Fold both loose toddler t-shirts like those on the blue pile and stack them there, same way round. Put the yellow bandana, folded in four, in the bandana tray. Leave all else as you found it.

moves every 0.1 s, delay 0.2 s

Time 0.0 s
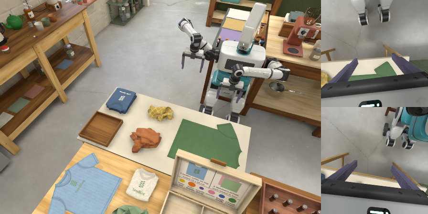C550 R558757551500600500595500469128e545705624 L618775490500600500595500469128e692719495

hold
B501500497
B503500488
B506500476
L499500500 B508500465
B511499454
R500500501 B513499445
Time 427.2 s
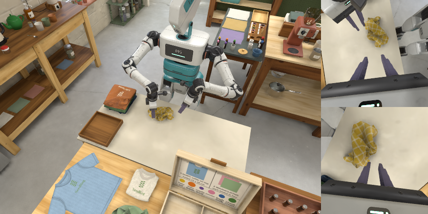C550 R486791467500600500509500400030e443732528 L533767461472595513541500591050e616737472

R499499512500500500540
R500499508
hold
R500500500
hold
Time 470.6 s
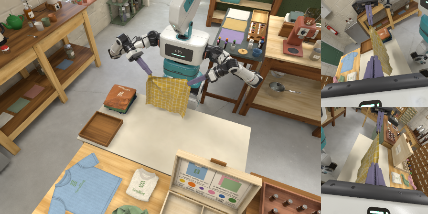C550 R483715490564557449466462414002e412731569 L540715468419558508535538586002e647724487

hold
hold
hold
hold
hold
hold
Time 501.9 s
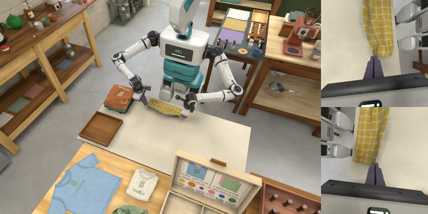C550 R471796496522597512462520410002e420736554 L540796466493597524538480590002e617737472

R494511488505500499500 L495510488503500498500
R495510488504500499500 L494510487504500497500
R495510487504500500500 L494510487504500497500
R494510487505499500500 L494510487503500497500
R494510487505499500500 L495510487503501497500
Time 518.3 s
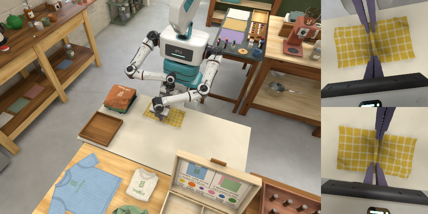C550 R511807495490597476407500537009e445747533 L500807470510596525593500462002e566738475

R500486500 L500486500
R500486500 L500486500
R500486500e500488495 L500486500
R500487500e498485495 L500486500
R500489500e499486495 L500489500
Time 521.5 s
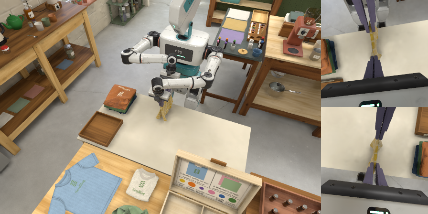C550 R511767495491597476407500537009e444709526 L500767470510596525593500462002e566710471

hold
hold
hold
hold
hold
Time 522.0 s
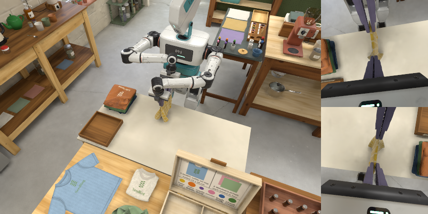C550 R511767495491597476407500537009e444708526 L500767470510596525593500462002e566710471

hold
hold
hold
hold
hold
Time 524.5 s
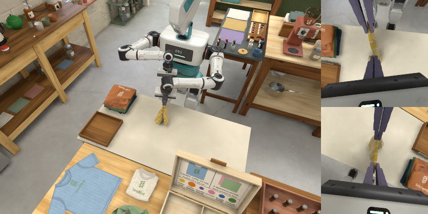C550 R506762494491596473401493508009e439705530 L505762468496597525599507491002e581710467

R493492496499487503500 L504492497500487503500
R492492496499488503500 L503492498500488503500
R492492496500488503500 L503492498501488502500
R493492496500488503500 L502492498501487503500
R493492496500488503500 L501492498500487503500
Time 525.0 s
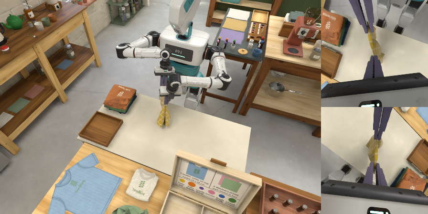C550 R502757492493595470402487482009e435704533 L508757466483596523598513517002e591709466

R492492496500488503500 L501492498499488503500
R492492496499487502500 L500491498499488503500
R493492495498487502500 L499491499499488503500
R492492494498488503500 L500492499498488502500
R492492493497488503500 L500492499498487502500
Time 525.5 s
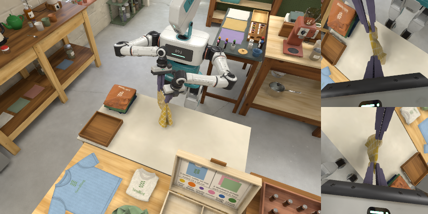C550 R497752490495595468410482460009e432703537 L508752465473595517590519540002e598708466

R492492493497488502500 L500492499498487503500
R493492493497488502500 L500492499498488503500
R492492493498488502500 L500492499498488502500
R492492493498487503500 L500492500498488503500
R492491492497487503500 L500492500497488503500
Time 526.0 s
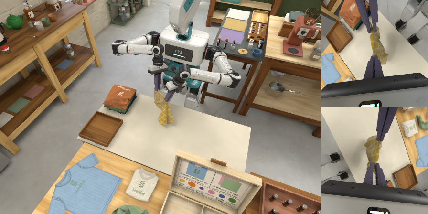C550 R493748486499593463423476441009e427703541 L508748465465594506577525559002e603706467

R493491491497488502500 L501491501498487503500
R492492491498488502500 L501491501498487502500
R492492491498488502500 L501491500498488502500
R492491491497488503500 L501492500498488502500
R492491491497488503500 L501492501498488503500
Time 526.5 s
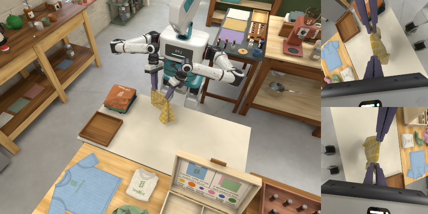C550 R489743482504591459441469426008e424703545 L508743465461592493559531574002e607702468

R492492491497488502500 L501491502497488503500
R493494492498490502497 L501493501498490502500
R495495494499493501497 L500495501499493501500
R498497497499497501497 L500497500
R499499499499499500497 L500499500500499500500
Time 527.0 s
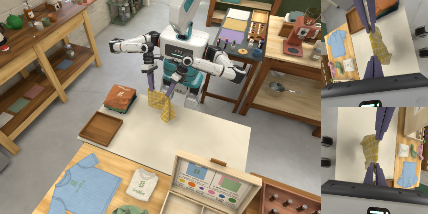C550 R485739477509590456458464417008e422704548 L509739465460589481542537583002e608699469

R500500500500500500497
R500500500500500500497
R500500500500500500497
R500500500500500500497
R500500500500500500497
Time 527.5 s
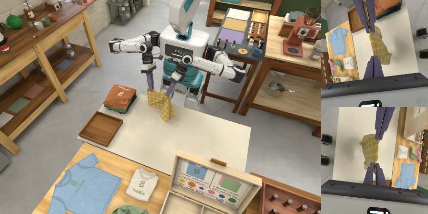C550 R484738476511589456463462415008e421704549 L509738465460589479538537585002e607698469

R500500500500500500497
R500500500500500500497
R500500500500500500497
R500500500500501500497 B498500497
R500500500500501500497 B490500485
R500500501500500500500 B477501468
R499499503500500500497 B466501452
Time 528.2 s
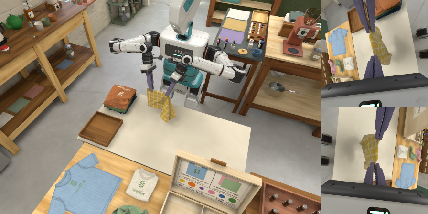C550 R484738477510589456462463416008e421704549 L508738466460589479538537585002e607698469

L500498503 B460502442
L499499501 B460502441
R500500500 B465502449
L500500499500500501500 B475501463
L501501499 B487501481
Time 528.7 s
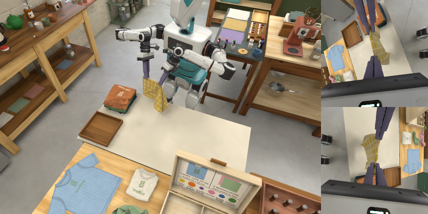C550 R474738508501589455446462425008e426704587 L496738492457589487554537576002e595698475

R500501497
L500501497
hold
hold
hold
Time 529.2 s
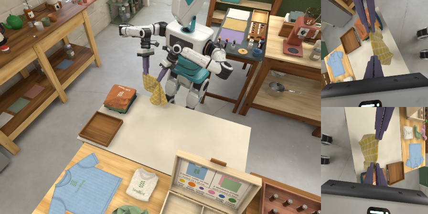C550 R473738515499589455443463427008e430704601 L495738498455589489557538573002e591698478

hold
hold
hold
hold
hold
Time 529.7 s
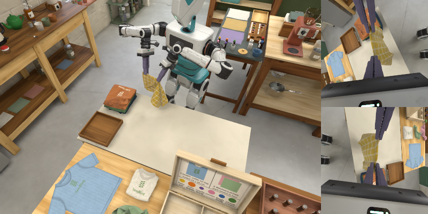C550 R473738515499589455443463427008e430704601 L495738499455589489557538573002e591698478

hold
R504500499 L504500499
R509501498501501499500 L508501498501500499500
R514502496 L514502496501501499500
R517502495502501499500 L517502494502501498500
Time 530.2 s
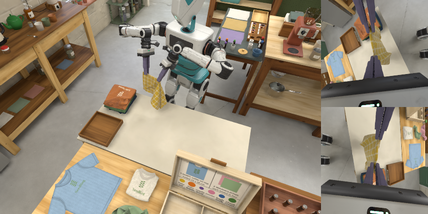C550 R474738515499589455442463427008e431704601 L495738499455589489557538573002e592698478

R519502494502501498500 L518502494502501498500
R519502494 L518502495502501498500
R519502495501501498500 L519502495501501498500
R520502495502501498500 L519502495501501498500
R520502495502501498500 L518503494502501498500
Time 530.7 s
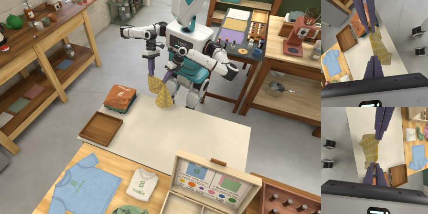C550 R484739512500591458440466427008e434703593 L505739496458591493560533573002e600701477

R519503495502501498500 L518503494502501498500
R518503495502501498500 L518503495502502498500
R519503496501501498500 L518503495502502498500
R520503496501501498500 L518503495502501497500
R519503495502501498500 L518503495502501497500
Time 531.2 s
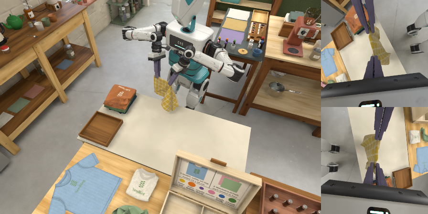C550 R493741510503592461438471427008e439702585 L514740493461592496562529573002e609703478

R519503495502502498500 L518503495502501498500
R519503496502502498500 L519504494502501498500
R519503496502501498500 L519504495502502497500
R519504496502501498500 L518504495502502497500
R519505496503502497500 L518504495503501497500
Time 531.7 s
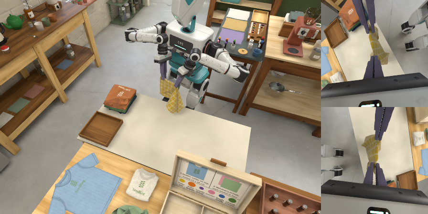C550 R505742508505593465435477428008e445701577 L525743490465594501565523572002e618706479

R519505497503502497500 L518505495503501497500
R519506498503502497500 L517506495503502497500
R519507499504502496500 L517507496504503496500
R516509501505503495500 L515509497505503495500
R512512504505503495500 L510512499505503495500e502499501
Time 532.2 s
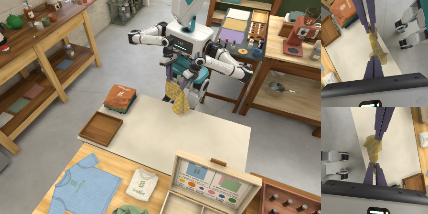C550 R515745506508595469432483429008e452701571 L534745488469595507568517571002e625708481

R505515508504501496500 L503515504503501495500e498499499
R499516510502500498500 L498516508502500497500e496503498
R495515511502500498500 L496516511501500498500
R494515512 L495515512501500498500
R493514512502500499500 L494514512501500498500
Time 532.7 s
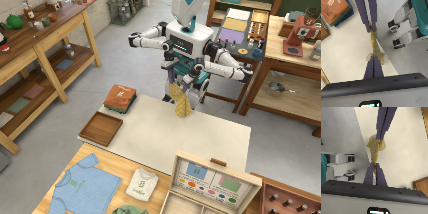C550 R519753509514596476428494430008e452706569 L538753489477596515572506570002e625709481

R493514512502500499500 L493513512501500498500
R493513512502500499500 L493512513502500499500
R492512513502500499500 L493512514502500499500
R492511513502500498500 L493512514501500498500
R491511514503500498500 L492511514501500498500
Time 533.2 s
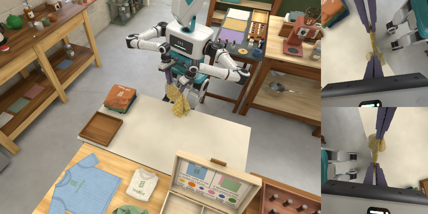C550 R516760516517596480428498430008e447711574 L534760496480597518572502570002e621711479

R491510514503500498500 L491510515502500498500
R491510515502500498500 L491509515503500498500
R490509515502500498500 L490509515502500498500
R489508514502500498500 L489508514502500498500
R489507514503500498500 L489507514502500498500
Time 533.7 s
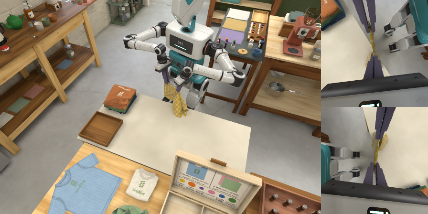C550 R511765523520597483428503430008e441716581 L530765503484597520572497570002e614713477

R489506514503500498500 L489506514503500498500
R491504512 L491504512
R494502509501501499500 L493502508501500499500
R497501505 L497501504
hold
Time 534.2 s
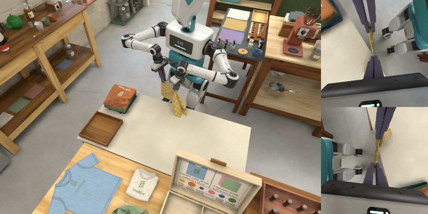C550 R505769531524596487428508431008e435720589 L524769511488596524571492569002e605714476

L500500500
hold
hold
hold
R499499499
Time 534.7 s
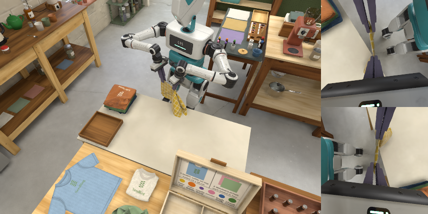C550 R505769532524596487428509431008e435720590 L523769512488596524571491569002e603714476

hold
R499500499
hold
hold
hold
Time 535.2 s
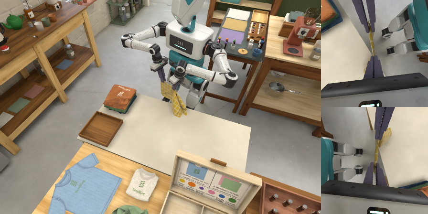C550 R504769531524596487428509431008e434720590 L523769512488596524571491569002e603714476

hold
hold
hold
hold
hold
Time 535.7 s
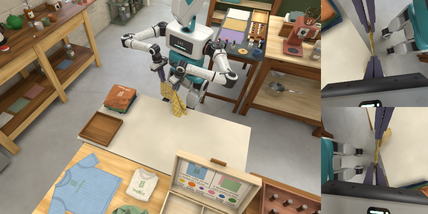C550 R504769531524596487428509431008e435720590 L523769512488596524571491569002e603714476

R499503499 L499503499
R497506497 L497506497
R495509496 L495509496
R494511495499500500500 L494511495500500501500
R493512494 L494512494499500501500
R493512493499500501500 L494512493
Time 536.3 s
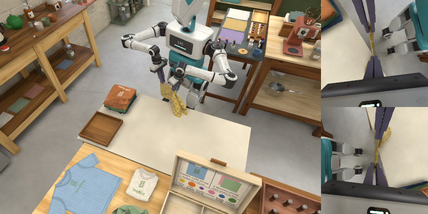C550 R503772530524596487428509431008e434721591 L522772511488596524571491569002e602715476

R493512493 L493512493e496501499
R493512493 L492512493499500501500
R493512493e500502501 L492511493
R493511493499500501500e500500501 L493511493
R492511493 L493512493
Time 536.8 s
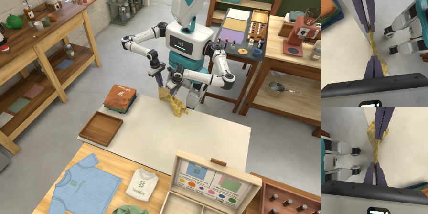C550 R499778526523596486428507431008e434725591 L518778507487596523572493570002e600717476

R492511493 L492512492499500501500
R492511493 L492511492
R492511492499500501500 L493511493
R492511492 L492510492
R492510492 L492510492499500501500
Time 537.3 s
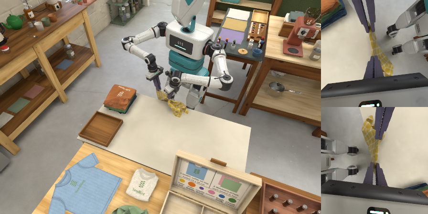C550 R495784523522596485428506431008e434727592 L515784504486596522572494570002e598720476

R492510493 L492511493
R492510492499500501500 L492511493
R492510492 L492510492
R492510492 L491509491499500501500
R491510492 L491509492
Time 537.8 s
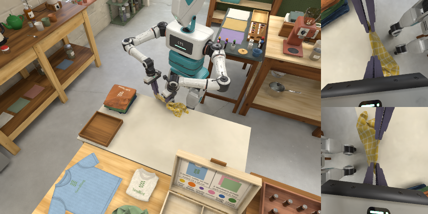C550 R491790518521596484428504431008e435729591 L510790499485597521572496570002e594723476

R491510492499500501500 L491510492
R491509492 L491510491499500501500
R491509491499500501500 L491509491
R491509491 L492509492
R491510492 L492510492
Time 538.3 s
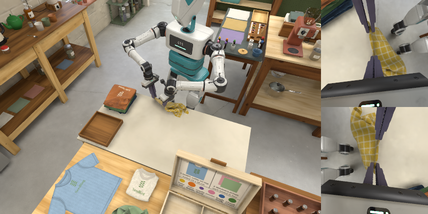C550 R486796514520597483428503430008e436731591 L505796494484597520572497569002e591725476

R491509492499500501500 L491509492499500501500
R491509491 L491509491
R491509491 L491509491
R491509492 L491509491
R491509492499501501500 L491509491499500501500
